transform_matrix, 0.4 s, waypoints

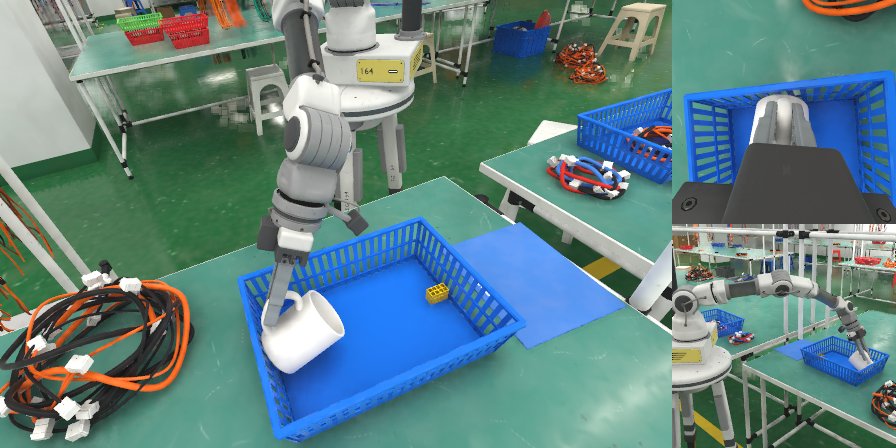R 765 110 114, 42 -23 -88, -82 -51 -26, 14. Camera 1003 325 510, -71 -31 -64, -33 94 -8
matrix: 0.391 -0.817 0.424 0.765 -0.828 -0.513 -0.225 0.110 0.402 -0.263 -0.877 0.114; gripper: 0.014

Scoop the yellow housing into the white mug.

matrix: 0.389 -0.816 0.428 0.783 -0.828 -0.513 -0.225 0.089 0.403 -0.267 -0.875 0.116; gripper: 0.000
